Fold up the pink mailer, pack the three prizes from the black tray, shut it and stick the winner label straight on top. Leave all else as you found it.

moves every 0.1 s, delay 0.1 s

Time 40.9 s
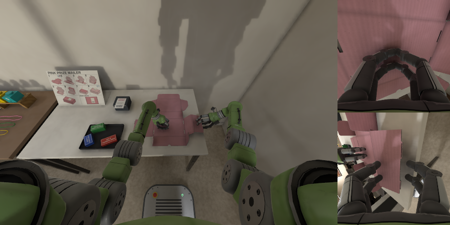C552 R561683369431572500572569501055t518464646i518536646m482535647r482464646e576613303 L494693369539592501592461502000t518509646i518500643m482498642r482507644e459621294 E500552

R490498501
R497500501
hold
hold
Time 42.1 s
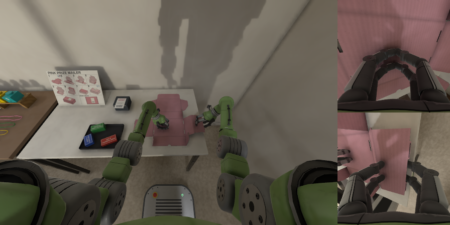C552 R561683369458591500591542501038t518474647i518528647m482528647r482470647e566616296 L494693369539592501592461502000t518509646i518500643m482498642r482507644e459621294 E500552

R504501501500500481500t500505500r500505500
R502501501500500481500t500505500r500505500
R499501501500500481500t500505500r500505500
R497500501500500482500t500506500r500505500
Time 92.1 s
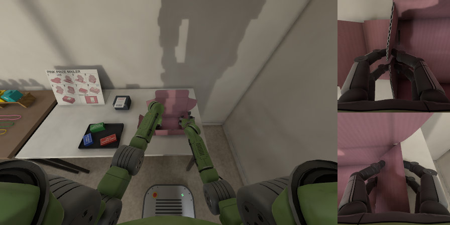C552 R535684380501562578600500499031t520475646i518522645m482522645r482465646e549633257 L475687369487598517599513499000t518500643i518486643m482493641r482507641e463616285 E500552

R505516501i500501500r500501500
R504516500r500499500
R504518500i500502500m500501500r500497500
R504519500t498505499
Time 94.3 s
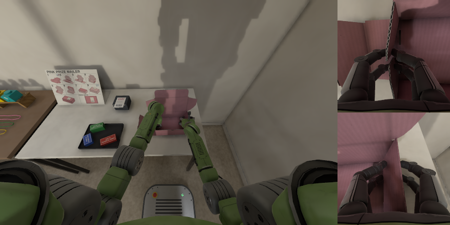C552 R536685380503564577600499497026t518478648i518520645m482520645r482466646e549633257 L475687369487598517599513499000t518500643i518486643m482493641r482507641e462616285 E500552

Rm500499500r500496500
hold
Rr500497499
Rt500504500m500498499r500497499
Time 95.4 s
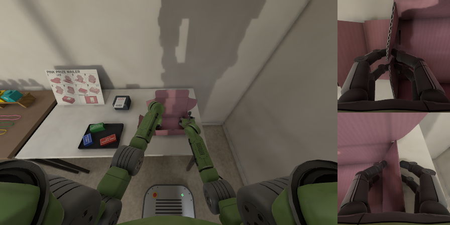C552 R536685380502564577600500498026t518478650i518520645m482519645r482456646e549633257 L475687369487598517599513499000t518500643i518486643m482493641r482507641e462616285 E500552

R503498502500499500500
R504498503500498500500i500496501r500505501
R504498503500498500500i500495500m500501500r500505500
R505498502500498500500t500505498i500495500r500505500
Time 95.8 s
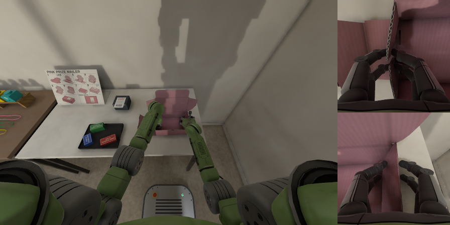C552 R537684380500564577600499500023t518479648i518519647m482522646r482461647e549633257 L475687369487598517599513499000t518500643i518486643m482493641r482507641e462616285 E500552

R505499502500498500500i500495500r500505500
R505499502500498501500t500505498i500495500r500501500
R505499503500498501500t500504498i500495500
Rt500509497i500494497m500494498r500508499
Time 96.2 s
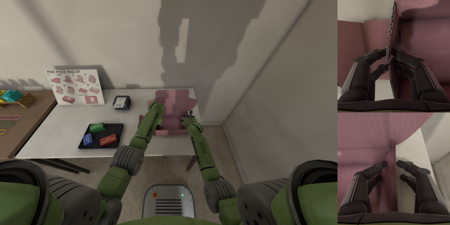C552 R538683381497564577600500503019t518478648i518513647m482523646r482462647e549632257 L475687369487598517599513499000t518500643i518486643m482493641r482507641e462616285 E500552

Rt500517494i500486493m500484494r500519496
R503500501t500523491i500478488m500475490r500529493
Rt501523491r500527493
Ri500478488m500488495r500523494
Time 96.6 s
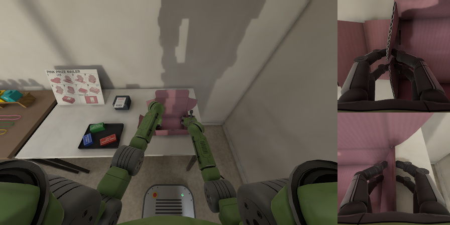C552 R538683381497564577600500504012t518481647i518509645m482510642r482469646e549632257 L475687369487598517599513499000t518500643i518486643m482493641r482507641e462616285 E500552

Ri500479489r500521494
R503500501500500500500
hold
hold
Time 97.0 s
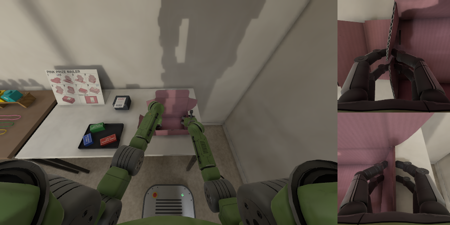C552 R538683381497564577600500504012t518481647i518509645m482510642r482469646e549632258 L475687369487598517599513499000t518500643i518486643m482493641r482507641e462616285 E500552

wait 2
R504503502t500519492i500482491m500491496r500518495
R504506502t500516493i500486493m500494498r500515496
R504509502t500515494i500488495m500496499r500512497
R504512501t500513495i500490496m500498500r500510498
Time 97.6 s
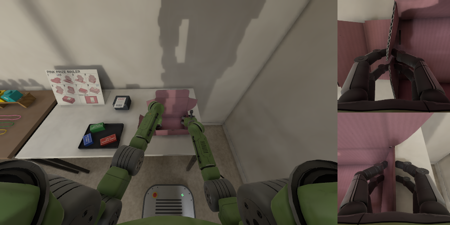C552 R538683382496564577600500505012t518481647i518509645m482509642r482470646e549632258 L475687369487598517599513499000t519500643i518486643m482493641r482507641e462616285 E500552

R504515501m500499500
R504518501t500512496i500491496m500499500r500510498
R504522501m500499500r500509498
R504525501i500492497m500500501r500508499
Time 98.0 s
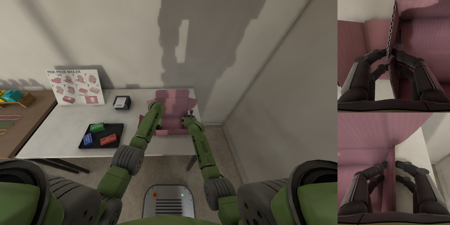C551 R539684383496564577600500505012t518481647i518509644m482510642r482470646e550632260 L475687370487598517599513499000t519500644i518486643m482493641r482507641e463616286 E500552

R505528501t500511497r500507499
R505530501t500510497i500492497
R505531500501501499500
R505531500r500504499
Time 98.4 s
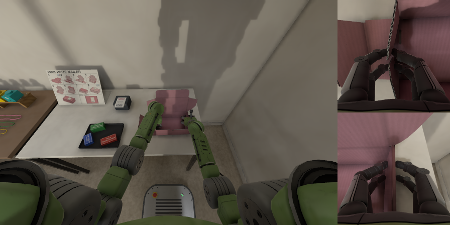C551 R539684384496566575600500505011t518482646i518510644m482511644r482473645e550632262 L475687370487598518599513499000t519500644i518486643m482493641r482507641e463616287 E500552

Ri500493497m500500499
Ri500493498
R504523500
R504515500
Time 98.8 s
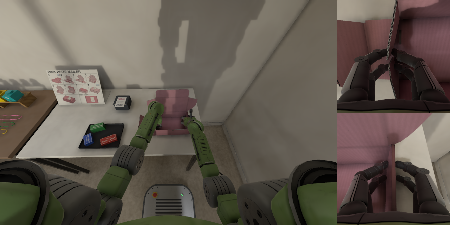C551 R539685384497567574600500504010t519483646i518510644m482511643r482475645e549632263 L475687370487598517599513499000t519500644i518486643m482493641r482507641e463616287 E500552

R504508501
R504502501
R504501501
hold
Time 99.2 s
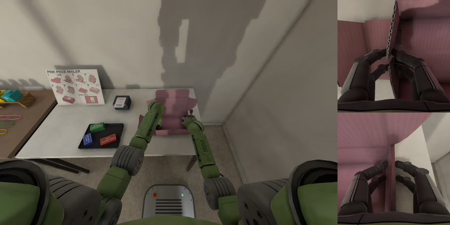C552 R539684382497566575600500504011t518482646i518509645m482511643r482474645e549632260 L475687369487598517599513499000t518500644i518486643m482493641r482507641e462616285 E500552

hold
hold
R502506502t500511496i500492496m500498500r500505499
R502509502502499500500t500512496m500497500r500506499
R503512502i500491496m500497499
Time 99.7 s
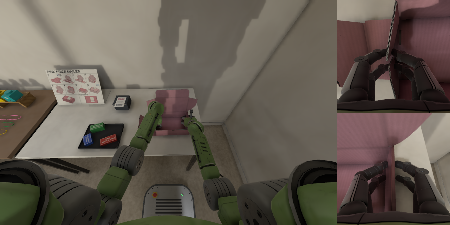C552 R539684382497565576600499504010t518482647i518509645m482511643r482474645e549632259 L475687369487598517599513499000t518500644i518486643m482493641r482507641e462616285 E500552

R503515502t501511496
R503519501
R503522501
R503525501
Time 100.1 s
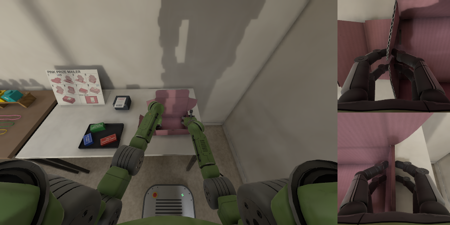C551 R539684383497565576600499505009t518483646i518509645m482510642r482475645e549632261 L475687369487598517599513499000t518500644i518486643m482493641r482507641e463616286 E500552

R503528501
R503530501
R503531501
R503531501
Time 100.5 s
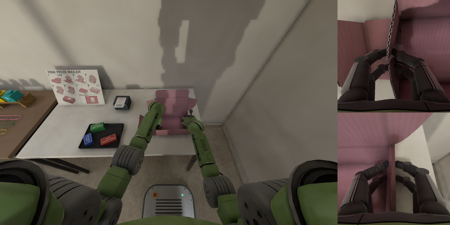C551 R538685384496566575600500505009t519484646i518509644m482510642r482477644e549632263 L475687370487598517599513499000t519500644i518486643m482493641r482507641e463616287 E500552

R504531501
R504531501
hold
hold
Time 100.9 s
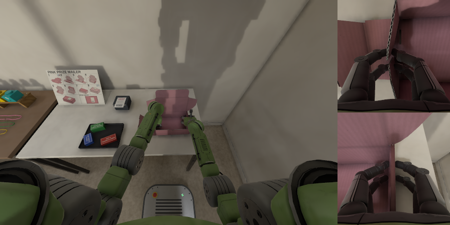C551 R538685384496567575600500505007t519485645i518509644m482510642r482479644e549632263 L475687370487598517599513499000t519500644i518486643m482493641r482507641e463616287 E500552

hold
Rt500509498i500488496m500496499r500503499
R502528499
R503529499
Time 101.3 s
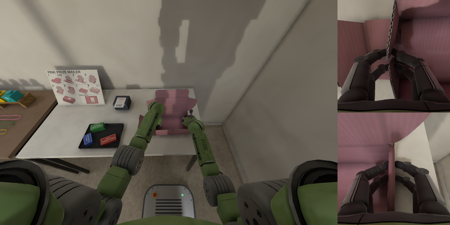C551 R538686384495567574600501506004t519488645i518508644m482509642r482481644e549632263 L474687370487598517599513499000t519500644i518486643m482493641r482507641e462616287 E500552

R503530499
R503532499
R503533499504502499500
R503533498
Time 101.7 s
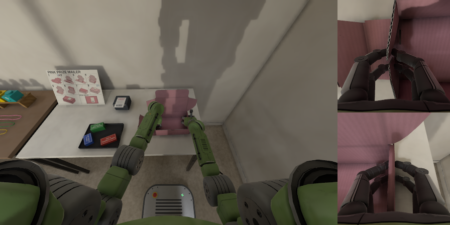C551 R538686384494566574600502507004t519488646i518508644m482509642r482482643e549632263 L474687370487598517599513499000t519500644i518486643m482493641r482507641e462616287 E500552

hold
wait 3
R503524498t500508497i500489496m500497500r500499501
R503514498t500507497i500491497m500499500r500497501
R502505499t500506498i500492497
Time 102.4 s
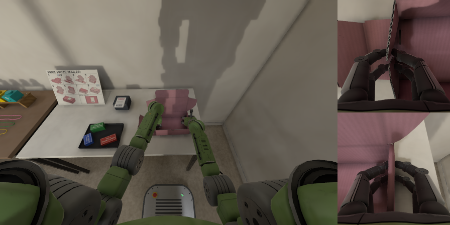C551 R538686384494568573600501507004t519488646i518508644m482509643r482481644e549632263 L474687369487598517599513499000t518500644i518486643m482493641r482507641e462616286 E500552

R501498500i500493498m500501501r500497501
R500496501t500506498r500497501
R499495502t500506498i500494498m500501501
R499500501m500501500r500498500
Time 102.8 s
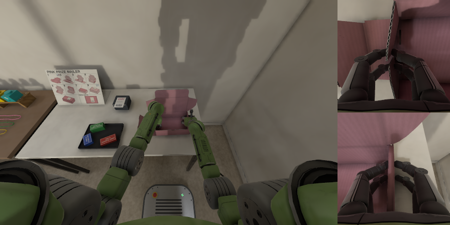C552 R538684382496566575600500506005t518487646i518507645m482510644r482478645e549632260 L474687368487598517599513499000t518500643i518486643m482493641r482507641e462616284 E500552

R499505501t500506498i500495498
R500509500m500501500
R500511500
R501515499
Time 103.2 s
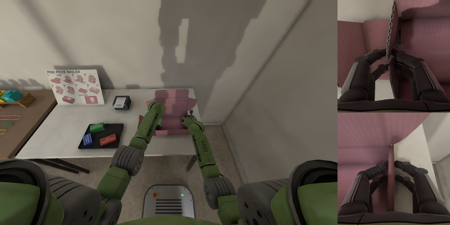C552 R538685383495565576600501506005t518487646i518508645m482511644r482477645e549632260 L474687368487598517599514499000t518500643i518486643m482493641r482507641e462616285 E500552

R501519498
R501523497
R502527497
R502529496
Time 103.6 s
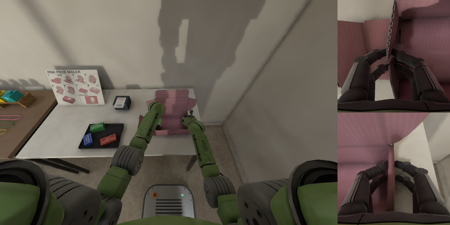C551 R538686383494566575600501506005t518487646i518508645m482511644r482477645e549632262 L474687369487598517599513499000t518500644i518486643m482493641r482507641e462616286 E500552

R503531496
R503533496
R503534495
R504535495t500505498r500499500
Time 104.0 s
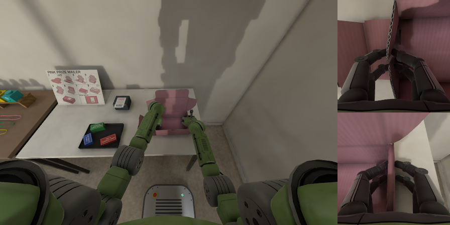C551 R538686384493566574600503507005t518487646i518508645m482511644r482477645e549632263 L474687370487598517599513499000t518500644i518486643m482493641r482507641e462616287 E500552

hold
hold
R504526496t500505498i500493497m500499500r500501500
R504516497
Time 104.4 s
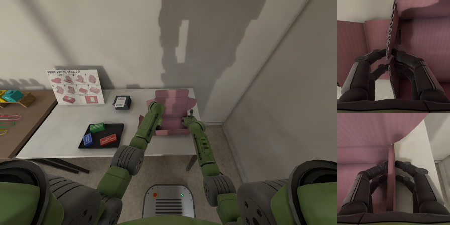C551 R538686384492566574600504507005t518488646i518509645m482511644r482476645e549632263 L474687370487598517599513499000t518500644i518486643m482493641r482507641e462616287 E500552

R503506499
R501496501
R501491502506502497500
R500490502505502495500t500507497
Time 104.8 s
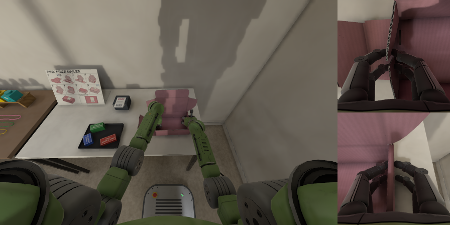C552 R539684382496567574600500506005t518486647i518507645m482510644r482477645e549632260 L474687368487598517599513499000t518500643i518486643m482493641r482507641e462616284 E500552

R500494501504501494500i500495498
R500499501503501494500
R501504501503501496500i500496499
R501507501
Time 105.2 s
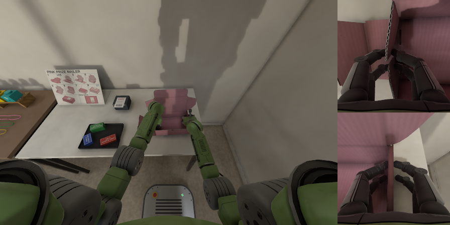C552 R539683382501565576600492506005t518485647i518506645m482510644r482477645e549632260 L474687368487598517599513499000t518500643i518485643m482493641r482507641e462616285 E500552

R500509501
R499510500
R499511500i499496498
R500515499i499496498
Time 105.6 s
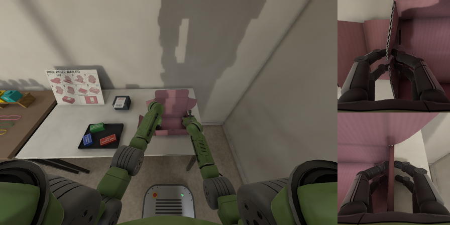C552 R539685383500565576599492507005t518485647i518506645m482510644r482477645e548632260 L474687369487598517599514499000t518500643i518485643m482493641r482507641e462616285 E500552

R500519498i500495497
R501523498502503498500
R502526497503503497500
R502529497
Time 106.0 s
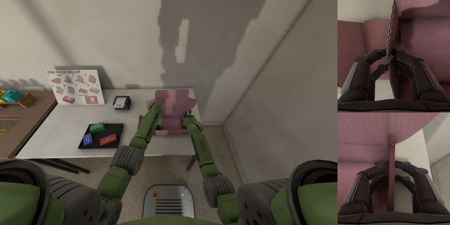C551 R538686384499566575599493508005t518486646i518507645m482510644r482477645e549632262 L474687369487598517599513499000t518500643i518486643m482493641r482507641e462616286 E500552

R502531496503504497500
R502533496
R502533496
hold
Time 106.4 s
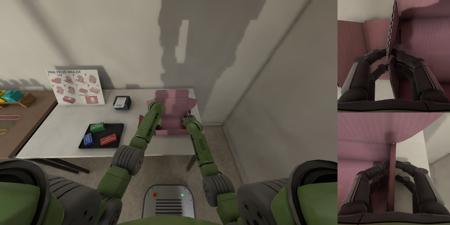C551 R539686384500567574599489510005t519486646i518507644m482510644r482477645e549632263 L475687370487598517599513499000t518500644i518486643m482493641r482507641e462616287 E500552

hold
R501524497
R501515498505505502500
R500506500506505502500
R500498501
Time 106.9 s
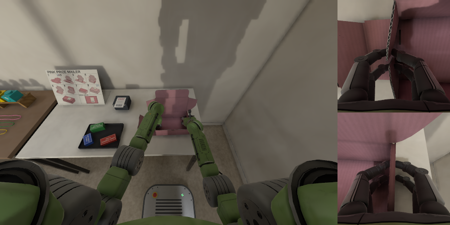C551 R539686383499568573599492509005t519487646i518508645m482510644r482477645e548632262 L474687369487598517599514499000t518500643i518486643m482493641r482507641e462616285 E500552

R499494501506504499500
R497493501
R497498501
R498505501
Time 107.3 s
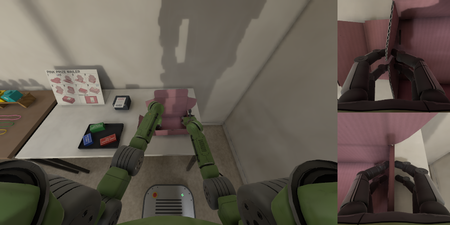C552 R538683382500566575599492507005t518486646i518507645m482510644r482477645e548632260 L474687368487598517599514499000t518500643i518485643m482493641r482507641e462616285 E500552

R499509501
R499511500
R499513499
R499517498
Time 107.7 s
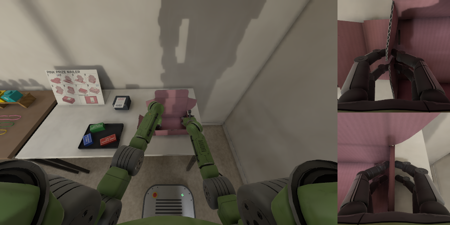C552 R538685383499565576599493507005t518486646i518507645m482510644r482477645e548632260 L474687369487598517599514499000t518500643i518485643m482493641r482507641e462616285 E500552

R499520498
R500524497
R501527497
R501530496
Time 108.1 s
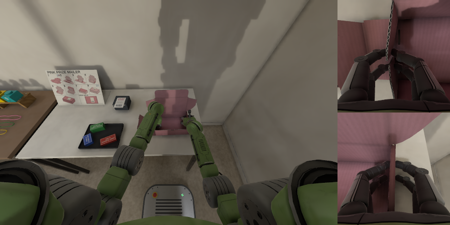C551 R538686384498566575599493508005t519487646i518508645m482510644r482477645e548632262 L474687369487598517599514499000t518500643i518485643m482493641r482507641e462616286 E500552

R500532496
R500533495
R500534495
hold
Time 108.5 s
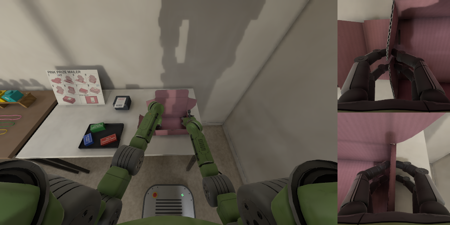C551 R538686384500567574599489509005t519487646i518508645m482510644r482477645e549632263 L474687370487598517599513499000t518500644i518486643m482493641r482507641e462616286 E500552

hold
R499525495t499510496i500487495m500493497r500507498
R499516495504505503500t499516493i500479490m500485493r500516495
R500507496506505503500t499517492i500478488m500486492r500516494
R501500496506505501500t500518492i500475488m500487494r500512496
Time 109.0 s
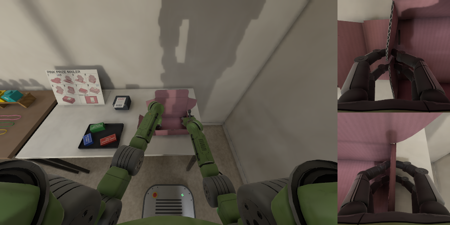C552 R538686382498568574599494508003t519488646i518508645m482506642r482485643e548632261 L474687369487598517599514499000t518500643i518485643m482493641r482507641e462616285 E500552

R501499497t500518492
R500499500
hold
hold
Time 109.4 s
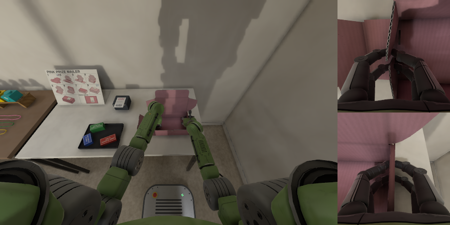C552 R538685381500567574600494506003t519487646i518507646m482505642r482484643e549632259 L474687368487598517599514499000t518500643i518485643m482493641r482507641e462616284 E500552

Rt500520491i500486493m500498501r500509497
Rr500510496
Rt500519491i500485493m500497500
Ri500484492m500495499r500508497
hold
Ri500489495
hold
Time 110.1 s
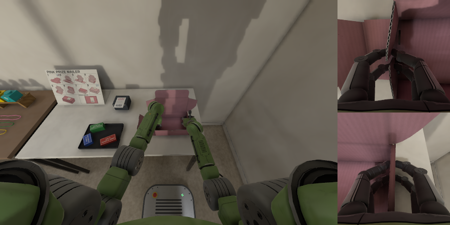C552 R538685381499567575600494507004t518488646i518508646m482506645r482485643e549632259 L474687368487598517599514499000t518500643i518485643m482493641r482507641e462616285 E500552

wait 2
R500500500504502499500t500494500m500496499r500495500
Rt500491500i500490496r500496499
Rt500492499m500497500r500496499
R499501500r500496499
Rt500502500m500498500r500499499
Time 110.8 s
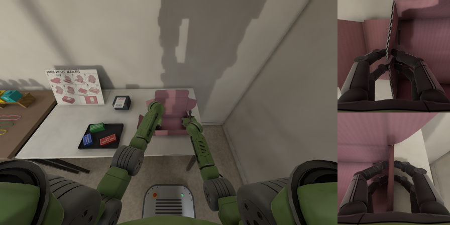C552 R538685381500566576600493505010t518480646i518506646m482505645r482480643e548632259 L474687368487598517599514499000t518499643i518485643m482493641r482507641e462616284 E500552

Rt500505501r500502500
hold
hold
Rt500503499r500502500
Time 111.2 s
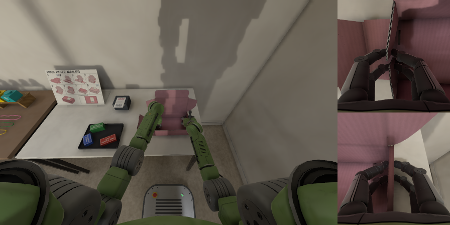C552 R539685381501565576600493505006t518483647i518506646m482504645r482480643e549632259 L474687368487598517599514499000t518500643i518485643m482493641r482507641e462616285 E500552

Rt500505499
Rt500506498m500498500
Rt500507497
Rt500507497
R498505500t500507497
R498509500
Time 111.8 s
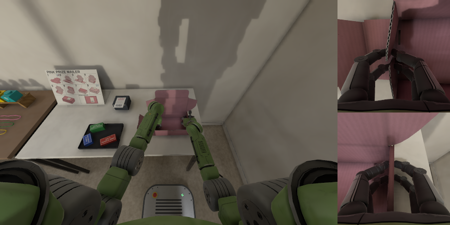C552 R538685381501565576600493505005t518485646i518506646m482505646r482481643e549632259 L474687369487598517599514499000t518500643i518485643m482493641r482507641e462616285 E500552

R498512499
R498516499
R499520499
R499523499
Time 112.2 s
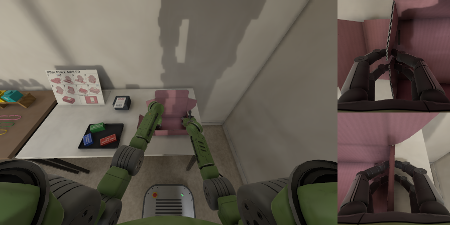C551 R538685382499565576600494506004t519486646i518507646m482505646r482481643e548633260 L474687369487598517599514499000t518500643i518485643m482493641r482507641e462616286 E500552

R499526499
R500529499
R500531498
R501533498
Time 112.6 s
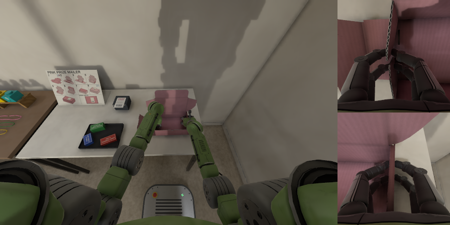C551 R538686383498566575600495507004t519487645i518507646m482506646r482481643e548632262 L474687370487598517599514499000t518500643i518485643m482493641r482507641e462616287 E500552

R501534498
R501534498
hold
R500534498
hold
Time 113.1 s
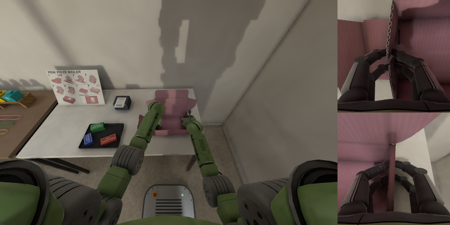C551 R538686384499567574599493508004t519487645i518508646m482505646r482481643e549632263 L474687370487598517599513499000t518500644i518486643m482493641r482507641e462616287 E500552

hold
R501531498507504501500
R501529498509504501500
R501527498510504500500
R501526497510504501500
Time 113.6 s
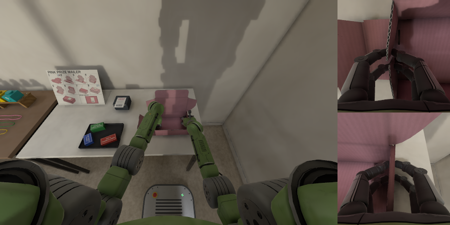C551 R538685384498565576599493508005t518487646i518508646m482505646r482481643e549632262 L474687370487598517599513499000t518500644i518486643m482493641r482507641e462616287 E500552

R501527496509504502500
hold
hold
hold
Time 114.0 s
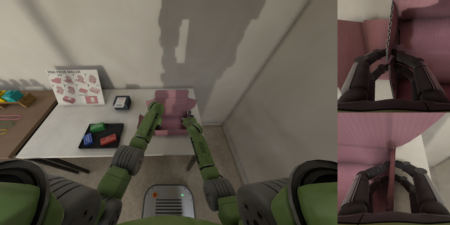C551 R538684384499561579599491509005t518487646i518508646m482505646r482481643e549633260 L474687369487598517599513499000t518500644i518486643m482493641r482507641e462616286 E500552

R502532495506505503500
R502534495507505503500
R502536495
R502539494506505504500
R502541494t501498501r500502500
